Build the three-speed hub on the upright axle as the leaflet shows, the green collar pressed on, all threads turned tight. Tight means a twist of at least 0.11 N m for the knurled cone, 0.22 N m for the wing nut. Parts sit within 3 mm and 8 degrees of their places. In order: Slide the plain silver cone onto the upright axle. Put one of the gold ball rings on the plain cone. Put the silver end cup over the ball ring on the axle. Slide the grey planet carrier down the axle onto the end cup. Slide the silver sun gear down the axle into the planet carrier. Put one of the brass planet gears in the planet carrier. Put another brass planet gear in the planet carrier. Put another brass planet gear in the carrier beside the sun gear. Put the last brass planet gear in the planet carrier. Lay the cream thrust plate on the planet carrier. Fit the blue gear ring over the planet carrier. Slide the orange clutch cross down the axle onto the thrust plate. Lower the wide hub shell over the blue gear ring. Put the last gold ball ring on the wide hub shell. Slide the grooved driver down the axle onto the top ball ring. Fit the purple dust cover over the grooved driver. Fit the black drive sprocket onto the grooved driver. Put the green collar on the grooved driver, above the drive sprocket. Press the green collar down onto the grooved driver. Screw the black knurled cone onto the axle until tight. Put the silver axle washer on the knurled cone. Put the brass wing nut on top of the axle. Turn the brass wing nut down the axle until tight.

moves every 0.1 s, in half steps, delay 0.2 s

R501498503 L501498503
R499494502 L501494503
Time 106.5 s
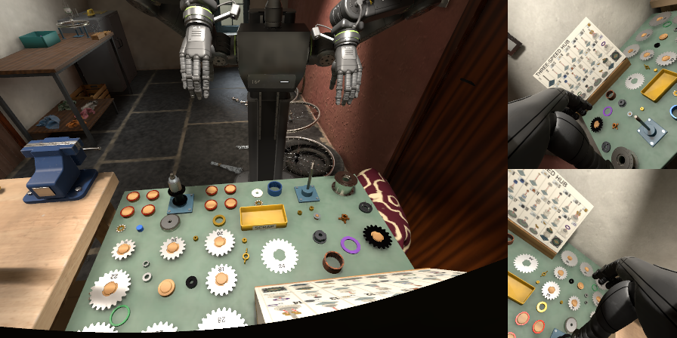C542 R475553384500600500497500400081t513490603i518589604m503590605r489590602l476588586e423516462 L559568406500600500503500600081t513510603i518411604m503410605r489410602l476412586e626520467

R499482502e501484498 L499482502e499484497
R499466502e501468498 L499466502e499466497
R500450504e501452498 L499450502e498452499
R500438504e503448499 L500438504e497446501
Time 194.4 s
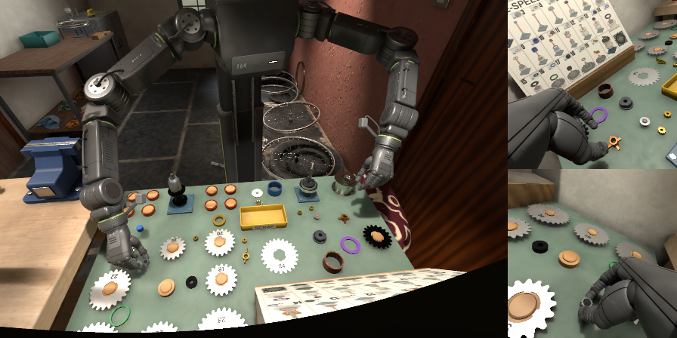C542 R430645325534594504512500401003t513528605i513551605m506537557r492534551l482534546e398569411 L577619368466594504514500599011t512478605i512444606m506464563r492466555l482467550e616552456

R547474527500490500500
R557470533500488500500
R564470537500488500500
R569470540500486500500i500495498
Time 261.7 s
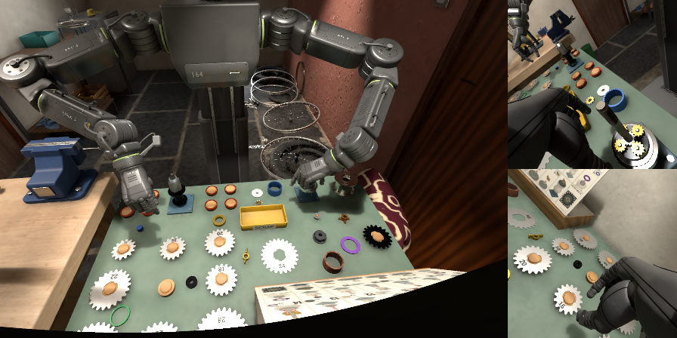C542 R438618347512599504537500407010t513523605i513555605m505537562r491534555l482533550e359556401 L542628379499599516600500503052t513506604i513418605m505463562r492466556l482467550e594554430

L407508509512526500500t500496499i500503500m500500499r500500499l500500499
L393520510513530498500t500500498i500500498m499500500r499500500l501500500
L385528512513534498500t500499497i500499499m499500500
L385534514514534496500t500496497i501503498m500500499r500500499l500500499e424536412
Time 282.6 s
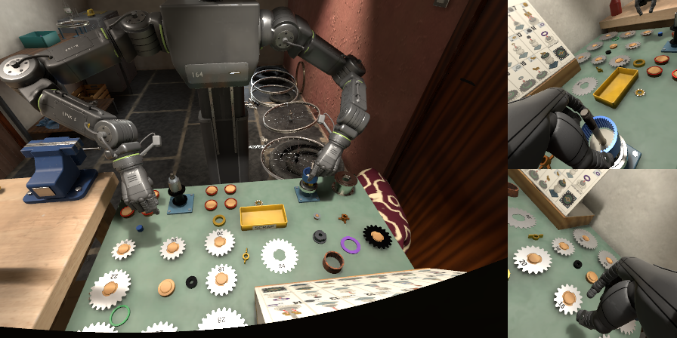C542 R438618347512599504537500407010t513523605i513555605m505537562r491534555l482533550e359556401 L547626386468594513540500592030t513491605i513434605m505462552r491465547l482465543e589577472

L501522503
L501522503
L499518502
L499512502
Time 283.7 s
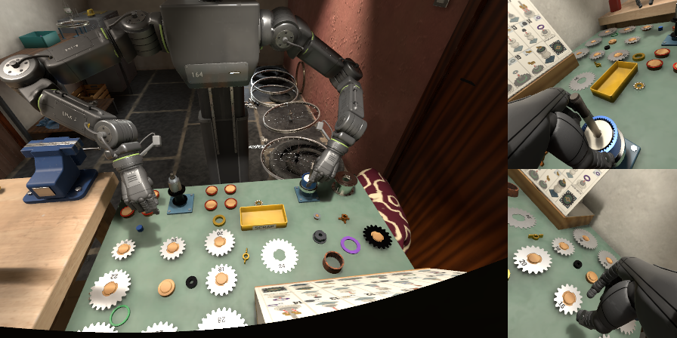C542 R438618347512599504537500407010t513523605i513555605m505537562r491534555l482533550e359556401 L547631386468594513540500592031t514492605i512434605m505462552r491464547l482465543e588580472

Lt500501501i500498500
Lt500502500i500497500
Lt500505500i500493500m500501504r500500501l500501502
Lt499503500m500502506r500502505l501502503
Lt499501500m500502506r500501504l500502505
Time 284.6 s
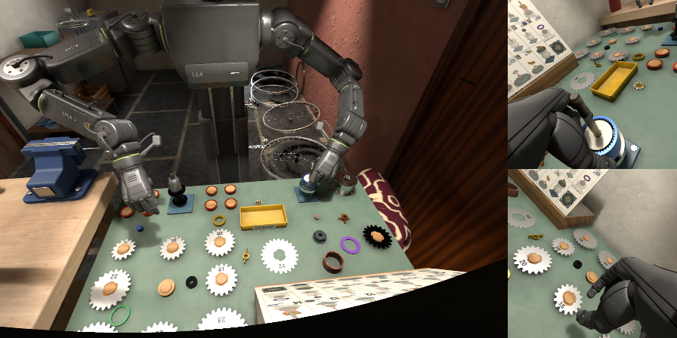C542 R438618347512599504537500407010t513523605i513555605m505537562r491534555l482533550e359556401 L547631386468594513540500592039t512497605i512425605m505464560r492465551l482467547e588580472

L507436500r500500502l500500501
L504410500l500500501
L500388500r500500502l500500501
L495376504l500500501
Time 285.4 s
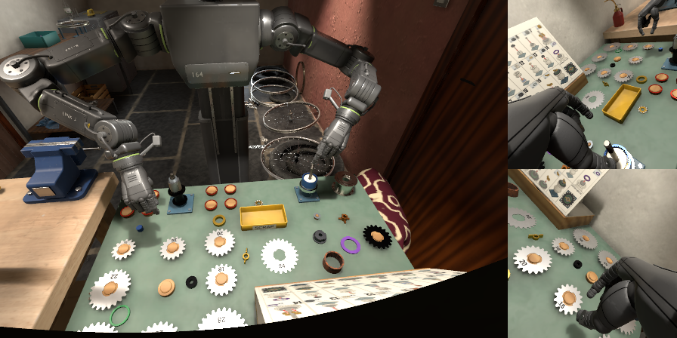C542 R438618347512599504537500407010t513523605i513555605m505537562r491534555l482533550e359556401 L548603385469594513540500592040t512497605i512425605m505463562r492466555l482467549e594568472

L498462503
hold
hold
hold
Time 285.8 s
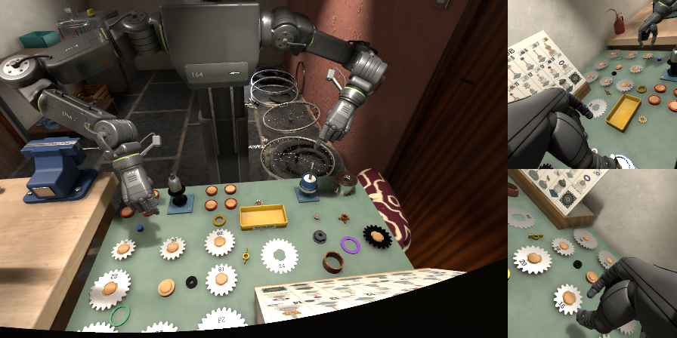C542 R438618347512599504537500407010t513523605i513555605m505537562r491534555l482533550e359556401 L547592386469594513540500592040t512497605i512425605m505463562r492467555l482467550e595564470

hold
L503502499503496499500
L512504491506484497500
L529508478511464493500
L544512463514444492500
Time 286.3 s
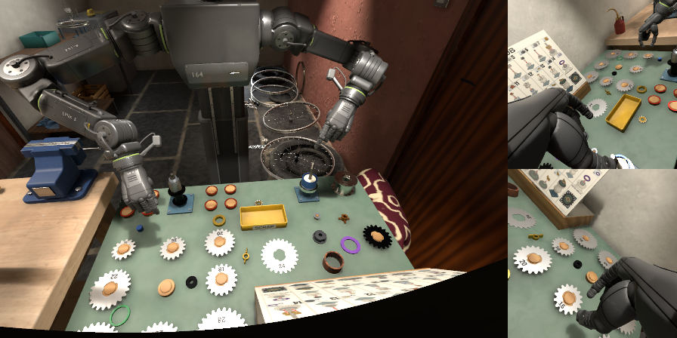C542 R438618347512599504537500407010t513523605i513555605m505537562r491534555l482533550e359556401 L548592385469594514537498593040t512497605i512425605m505463562r492467555l482467550e596563470

L560512452514426492500
L574508444509414492500
L583498440500408493500e511456477
L584488438491410495500e512452479
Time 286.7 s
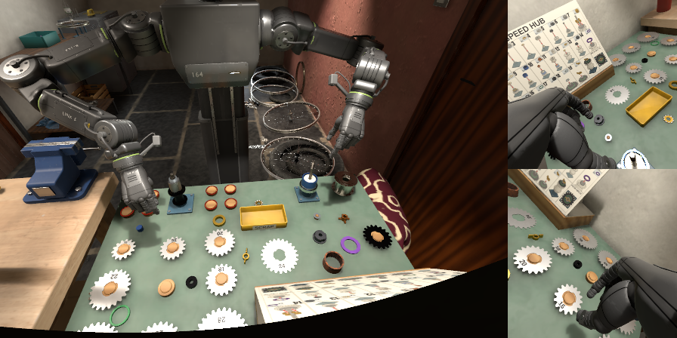C542 R438618347512599504537500407010t513523605i513555605m505537562r491534555l482533550e359556401 L558594377468594510498489599040t512497605i512425605m505463562r492467555l482467550e598557466

L578482446484420495500e510454483
L568478454480434498500e507460483
L551480467482452499500e504472489
L529486482488470500500e504478493
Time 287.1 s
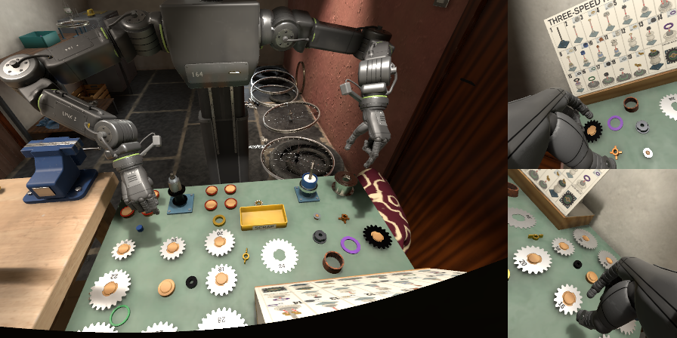C542 R438618347512599504537500407010t513523605i513555605m505537562r491534555l482533550e359556401 L570593367470595491455494589040t512497605i512425605m505463562r492467555l482467550e599551464

L513492494494486499500
hold
hold
hold
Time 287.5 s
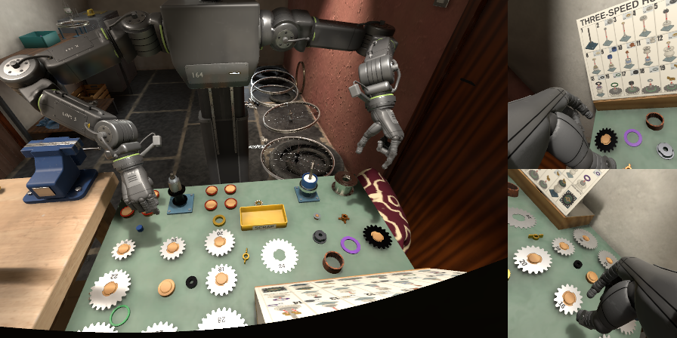C542 R438618347512599504537500407010t513523605i513555605m505537562r491534555l482533550e359556401 L575591363472594480441499580040t512497605i512425605m505463562r492467555l482467550e600547462

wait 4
L500498504
Le496526502
Le494542503
Le493542500
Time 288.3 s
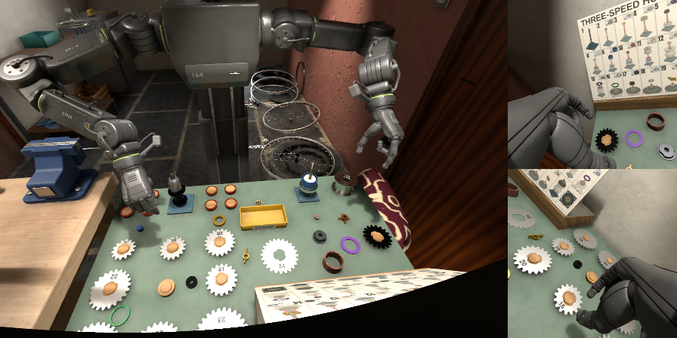C542 R438618347512599504537500407010t513523605i513555605m505537562r491534555l482533550e359556401 L575591363473594480440500580040t512497605i512425605m505463562r492467555l482467550e600547462

hold
hold
hold
L498520503t500499500i500502500
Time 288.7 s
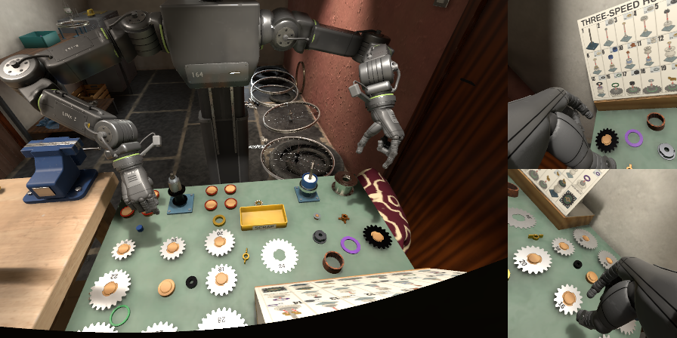C542 R438618347512599504537500407010t513523605i513555605m505537562r491534555l482533550e359556401 L575591363473594480441500580040t512497605i512425605m505463562r492467555l482467550e599554463

L500546504t500493500i500508500
L500580504t500489500i500512500
L502604504t500490500i500512500
L500620504t500491500i500505500
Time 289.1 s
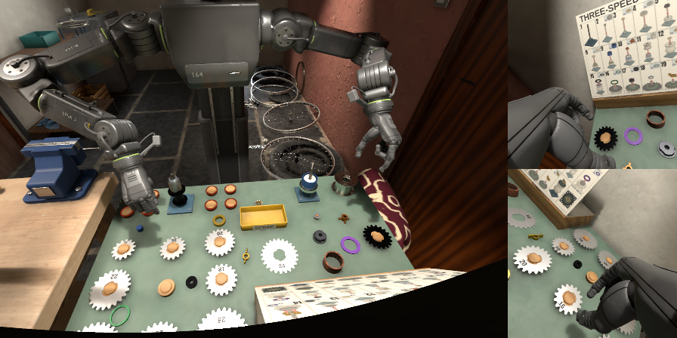C542 R438618347512599504537500407010t513523605i513555605m505537562r491534555l482533550e359556401 L575595363473594480440500580034t512493605i512430605m505463562r492467555l482467550e599556463

L500626504t500499500i500504500
L500628504t500498500
L498622503i500503500
L496604502t501493499i501507499m500500499r500499499l501500499
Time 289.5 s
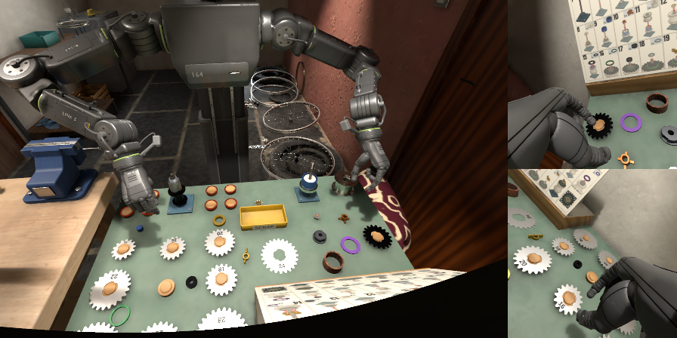C542 R438618347512599504537500407010t513523605i513555605m505537562r491534555l482533550e359556401 L576616363472594480441500580021t512485605i513439605m505463562r492467555l482467550e595567464

L493580500t500499500i500501500m500500501r500499500l501500500
L495548501t500499500i500499500m500500501
Lm500500501r500500501l500500501
L499504502
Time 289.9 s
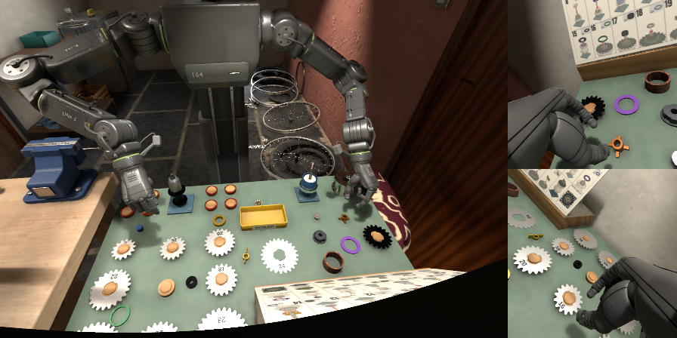C542 R438618347512599504537500407010t513523605i513555605m505537562r491534555l482533550e359556401 L575634363472594480441500580016t513481604i513442605m505463562r492466555l482467549e589579465

hold
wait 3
L500496500
hold
L500498500
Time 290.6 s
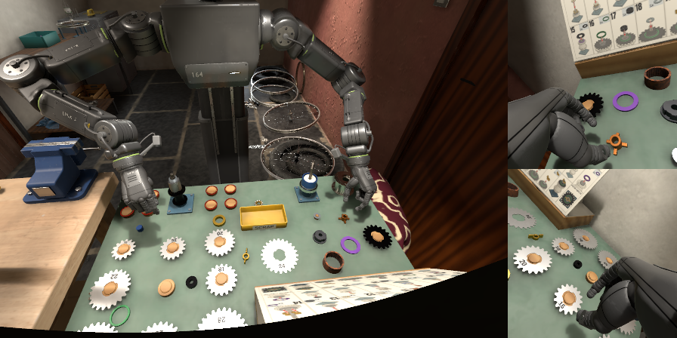C542 R438618347512599504537500407010t513523605i513555605m505537562r491534555l482533550e359556401 L575635363473594480440500580017t513482605i513440605m505463563r492466556l482467550e588581465

hold
hold
L495518497
L491536492
L485548489
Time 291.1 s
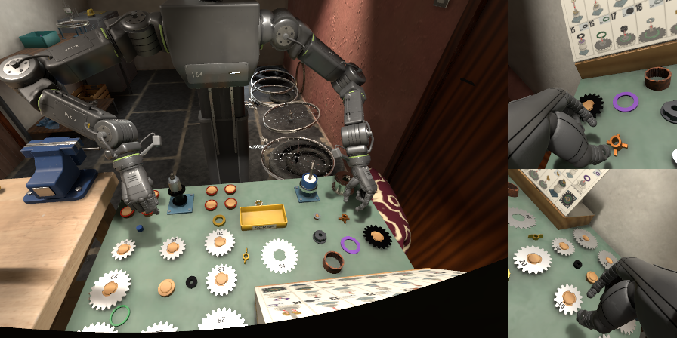C542 R438618347512599504537500407010t513523605i513555605m505537562r491534555l482533550e359556401 L575636363473594480440500580017t513482605i513440605m505463563r492466556l482467550e588581464

L485546489
L486538492
L490530494
L494518499
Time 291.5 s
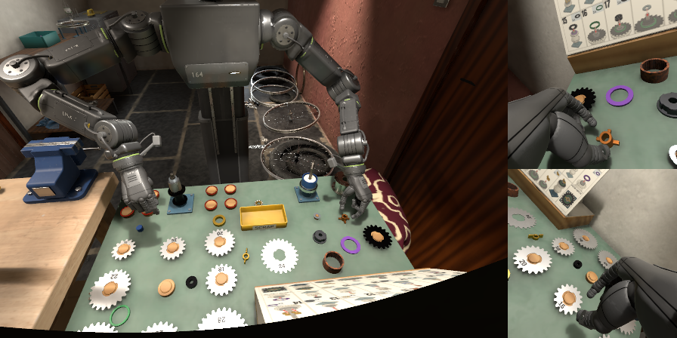C542 R438618347512599504537500407010t513523605i513555605m505537562r491534555l482533550e359556401 L573643361472594480440500580017t513482605i513440605m505463563r492466556l482467550e584586463

hold
L499502502
Lt500497500i500502500
Lt500494500i500505500
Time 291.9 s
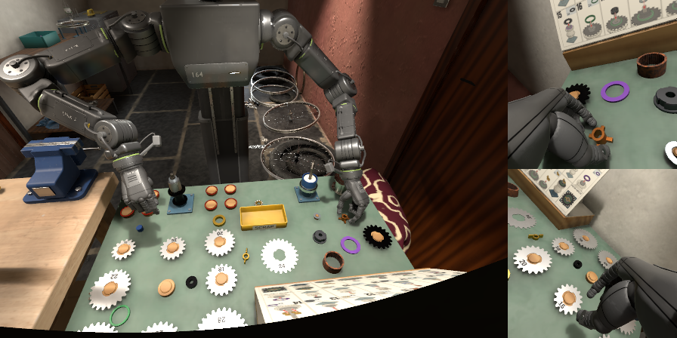C542 R438618347512599504537500407010t513523605i513555605m505537562r491534555l482533550e359556401 L572647360473594480441500580017t513482605i513440605m505463563r492466556l482467550e582589462

hold
Lt500495500i500505500
Lt500496500i500505500
Lt500496500i500505500
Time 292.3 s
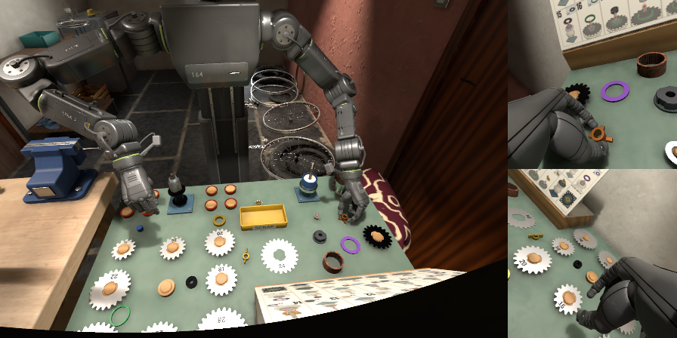C542 R438618347512599504537500407010t513523605i513555605m505537562r491534555l482533550e359556401 L572647360473594480440500580010t513477605i513445605m505463563r492466556l482467550e582589461

Lt500499500i500502500
Lt500495498i501505498m500500499r500500499l500500499
Lt500492497i501507497m500500497r500500497l500500498
hold
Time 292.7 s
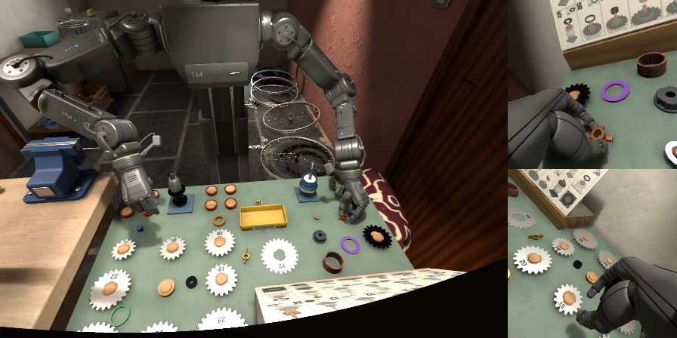C542 R438618347512599504537500407010t513523605i513555605m505537562r491534555l482533550e359556401 L572647360473594480440500580007t513475605i513447606m505463563r492466556l482467550e582589461

Lt500492498i501507498m500500497l501500498
Lm500500497r500500498l501500498
Lr500500498
Lm500500497r500500498l500500498
hold
L499494502m500500497r500500498l500500498
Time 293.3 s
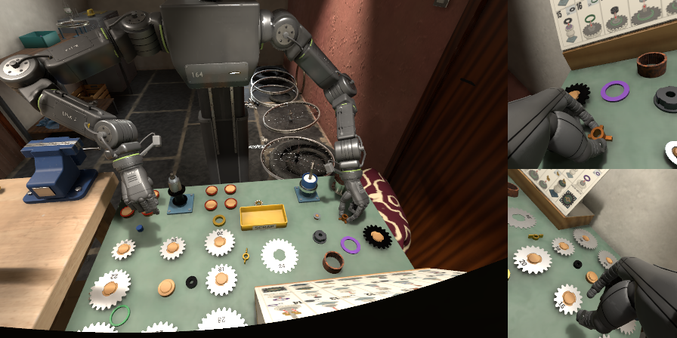C542 R438618347512599504537500407010t513523605i513555605m505537562r491534555l482533550e359556401 L572647360473594480440500580005t513473604i513448605m505463558r492466552l483467547e582589461

L501486503
L498478499
L491470495
L478460483498502499500t501493498r500499499l500499500e507492483
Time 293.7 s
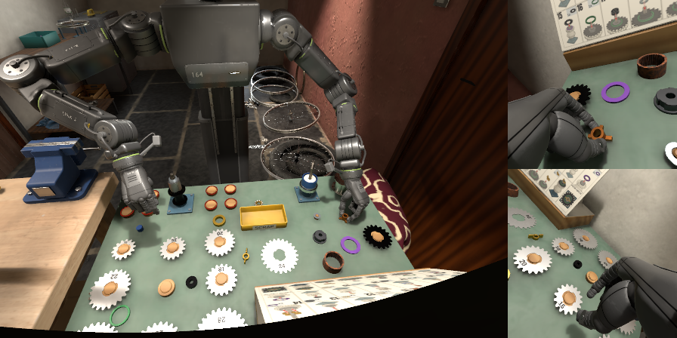C542 R438618347512599504537500407010t513523605i513555605m505537562r491534555l482533550e359556401 L572646360473594480440500580005t513473604i513448605m506463554r492466550l482467545e582589462

L460450470500506500500e502498469
L443440455499512502500e497502454
L430434445499518502500e493506440
L422430439500522500500
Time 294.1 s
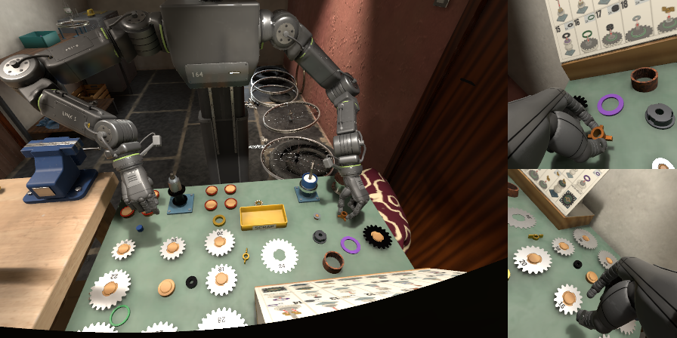C542 R438618347512599504537500407010t513523605i513555605m505537562r491534555l482533550e359556401 L568639357472594480442500581005t513473604i513448605m506463554r492465549l482466544e583588459

L419430437500524500500
L417428436500526500500
L419428437499526502500
L420428435499526502500
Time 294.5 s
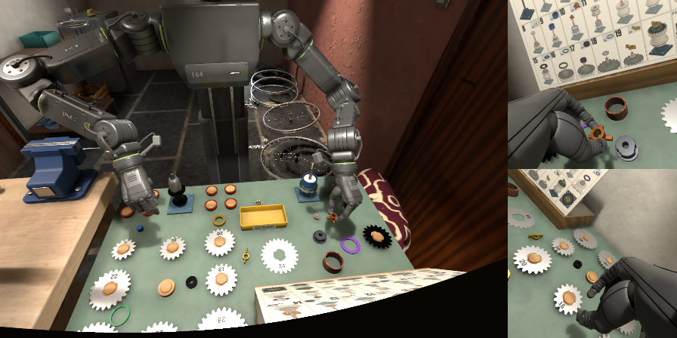C542 R438618347512599504537500407010t513523605i513555605m505537562r491534555l482533550e359556401 L552626345470594485455500589005t513473604i513448605m506463554r492465549l482466544e580590444

L422428436497526501500
L420428438498526499500
L422428439500524500500
L432436446500522500500
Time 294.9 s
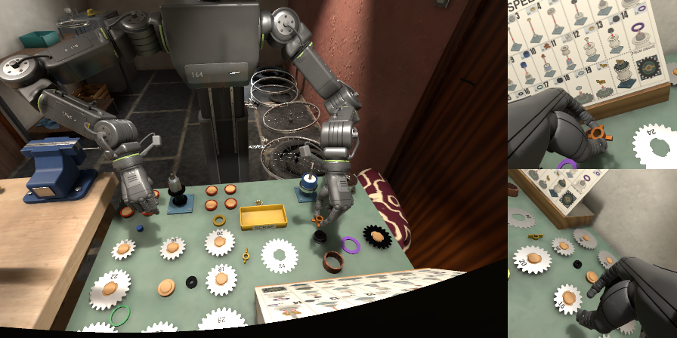C542 R438618347512599504537500407010t513523605i513555605m505537562r491534555l482533550e359556401 L538613333468594489469500595005t513473604i513448605m506463554r492465549l482466544e574589429

L444446456499518502500
L463462472499512502500
L480478486
hold
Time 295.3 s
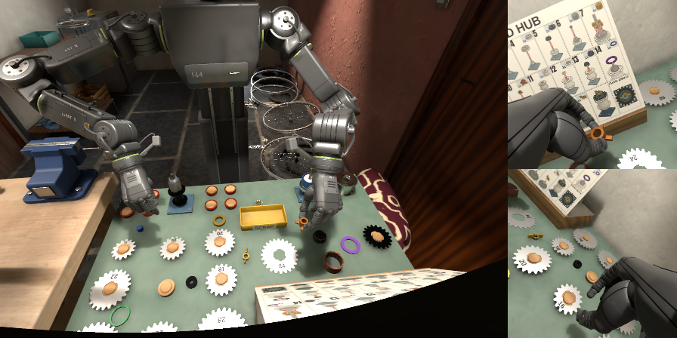C542 R438618347512599504537500407010t513523605i513555605m505537562r491534555l482533550e359556401 L528604325466594493480500598005t513473604i513448605m506463554r492465549l482466544e569586417

hold
L501498503498500499500
hold
hold
B500500501
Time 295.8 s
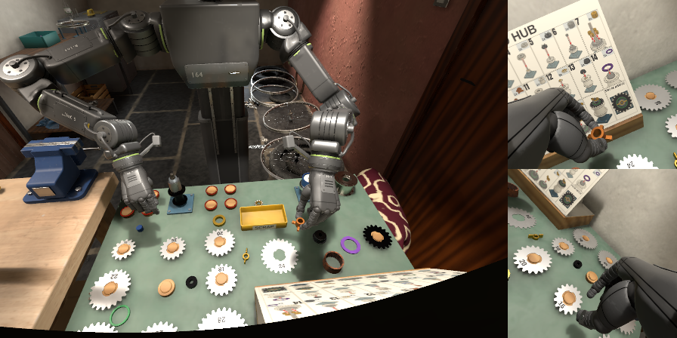C542 R438618347512599504537500407010t513523605i513555605m505537562r491534555l482533550e359556401 L527603324466594493481500598005t513473604i513448605m506463554r492465549l482466544e568586416

B497496508
B492490520
B486483535
B481476548
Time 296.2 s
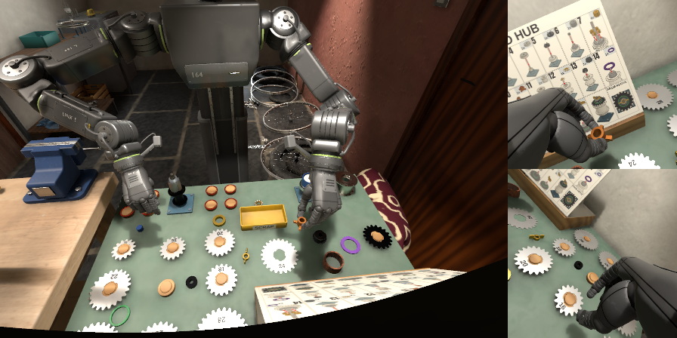C542 R439619347512599505539500408010t513523605i513555605m505537562r491534555l482533550e359556401 L528603326466594493479500598005t513473604i513448605m506463554r492465549l482466544e568586417

B477471558
B474467566
B473465570
B473464571
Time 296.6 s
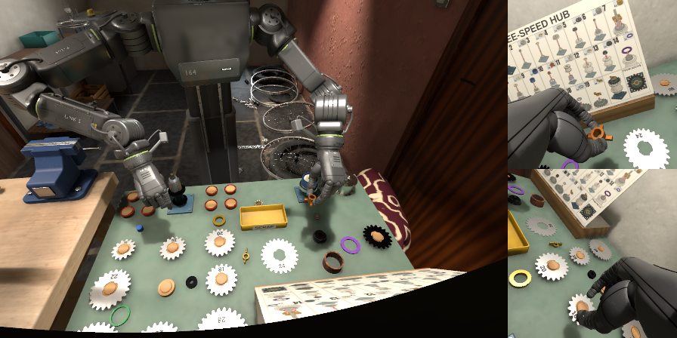C542 R447618352511599506555500416010t513523605i513555605m505537562r491534555l482533550e358556389 L539603348468594486462501592005t513473604i513448605m506463554r492465549l482466544e561586446

B474466569
B476468564
B478472556
B482478546
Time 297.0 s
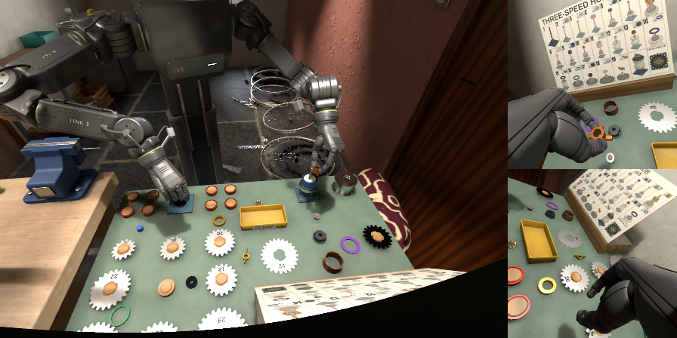C542 R455618359509599509571500430010t513523605i513555605m505537562r491534555l482533550e361556376 L546603374472594480443501582005t513473604i513448605m506463554r492465549l482466544e547586474

B487485533
B493491518
hold
hold
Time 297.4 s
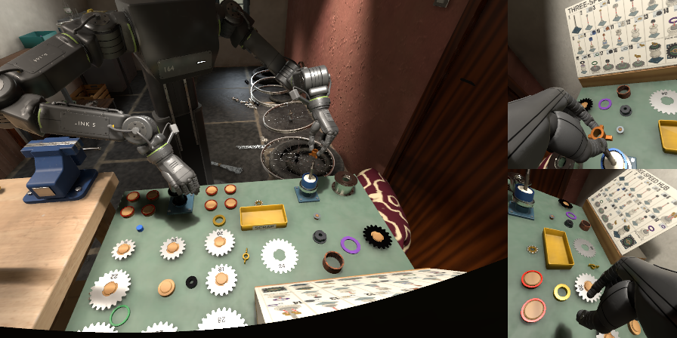C542 R458618363508599510578499438010t513523605i513555605m505537562r491534555l482533550e363556370 L547603387474594477435501576005t513473604i513448605m506463554r492465549l482466544e538586487

hold
hold
hold
hold
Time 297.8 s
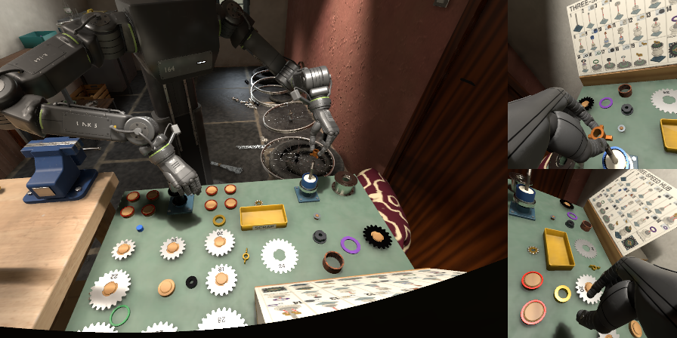C542 R459618363508599510578500438010t513523605i513555605m505537562r491534555l482533550e363556370 L548603387474594477435500576005t513473604i513448605m506463554r492465549l482466544e538586487

hold
hold
hold
hold
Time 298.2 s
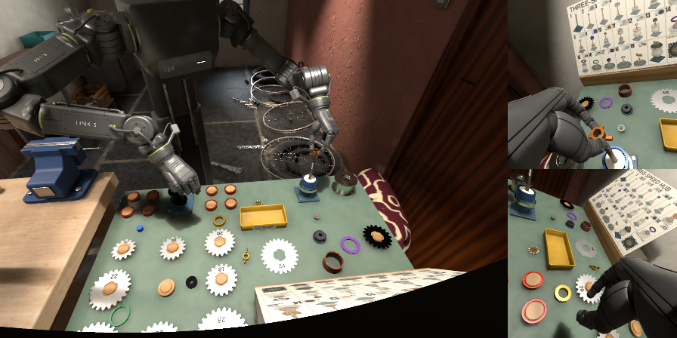C542 R459618363508599510578500438010t513523605i513555605m505537562r491534555l482533550e363556371 L547603387474594477435500576005t513473604i513448605m506463554r492465549l482466544e538586487

L499514502
L500526500
L500526500
hold
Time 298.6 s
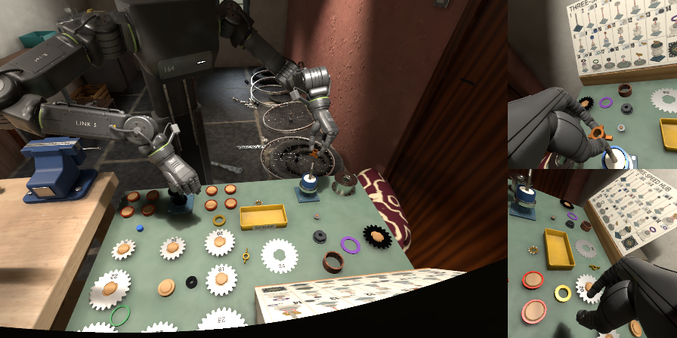C542 R459618363508599510578500438010t513523605i513555605m505537562r491534555l482533550e363556371 L547604387474594477435501576005t513473604i513448605m506463554r492465549l482466544e538586487

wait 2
L499498502
hold
L499498502500506500500
L499500502502516501500
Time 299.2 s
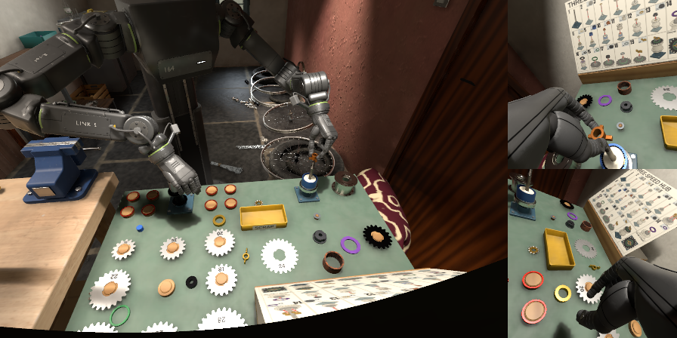C542 R459618363508599510578500438010t513523605i513555605m505537562r491534555l482533550e363556371 L547607387474594477435501576005t513473604i513448605m506463554r492465549l482466544e537587488

L499504502500518500500
L499506502
L501510503500506500500
L501512503
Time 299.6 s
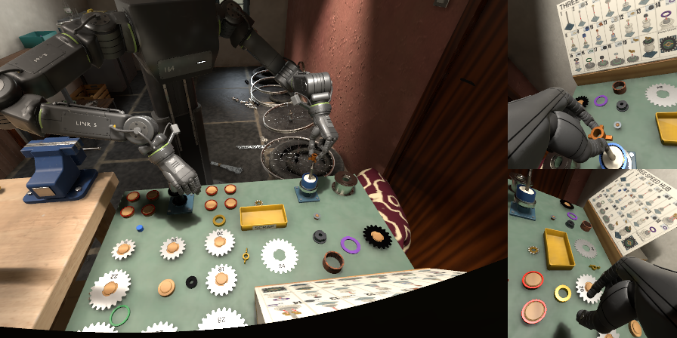C542 R459618363508599510578500438010t513523605i513555605m505537562r491534555l482533550e363556371 L547607387473594480441500581005t513473604i513448605m506463554r492465549l482466544e537586487

L499516502
L499520502
L499530502
L499546502
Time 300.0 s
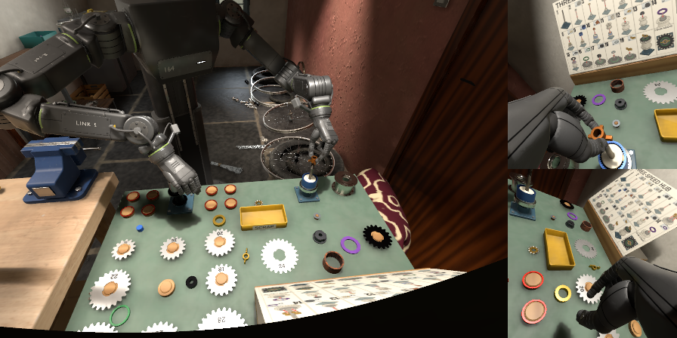C542 R459618363508599510578500438010t513523605i513555605m505537562r491534555l482533550e363556371 L547610387472594481442500582005t513473604i513448605m506463554r492465549l482466544e537587488

L498562503
L498570503
L498564503
L499550502
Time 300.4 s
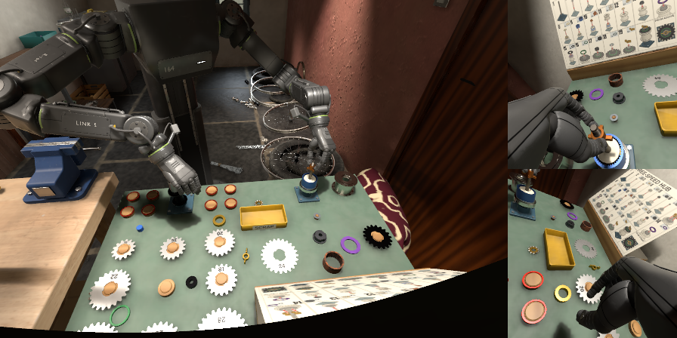C542 R459618363508599510578500438010t513523605i513555605m505537562r491534555l482533550e363556371 L547620387472594481442500582005t513473604i513448605m506463554r492465549l482466544e534590489

L499530502
hold
L499504502
hold
